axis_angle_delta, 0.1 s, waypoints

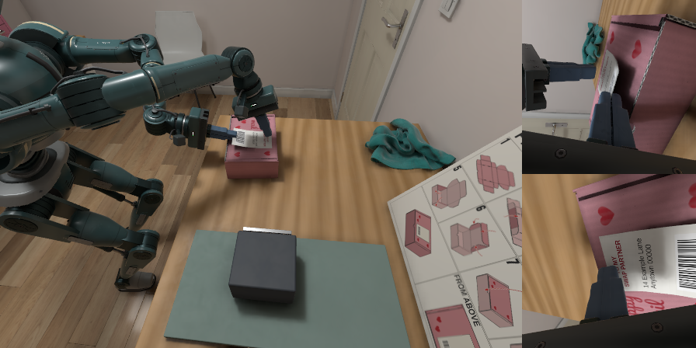R 688 -165 99, 32 -7 -94, -93 17 -33, 0. L 588 -148 88, 95 -17 -26, -26 4 -97, 0. Base. Camera 576 -716 539, 11 66 -74, 98 -18 -2

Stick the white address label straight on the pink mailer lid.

right position: 0.0 0.0 -1.7; rotation: 0.53 0.23 -0.82 0.2
left position: 0.0 0.0 0.0
base: 0.0 0.0 0.0
